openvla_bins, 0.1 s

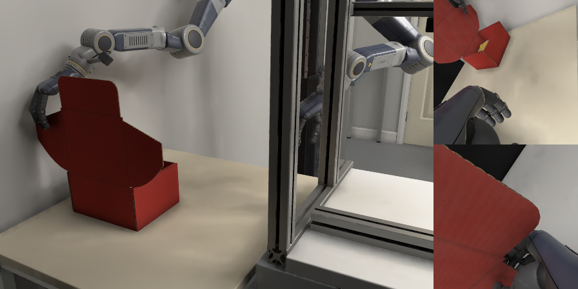R -400 -52 1076, -9 98 18, -74 6 -67, 26, tips 15 27 124, 21 67 125, 4 69 125, -12 68 122, -27 70 109. L 240 -14 1217, 3 94 34, 98 -10 18, 39, tips 14 -20 124, 21 -74 125, 4 -74 125, -13 -74 122, -28 -77 109. Base. Camera 549, -3 -94 -34

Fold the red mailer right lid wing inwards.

128 129 128 129 130 128 58 128 129 128 128 128 128 128 128 128 128 128 128 128 128 128 128 128 128 128 128 128 104 128 128 128 128 128 128 128 128 128 128 128 128 128 128 128 128 128 128
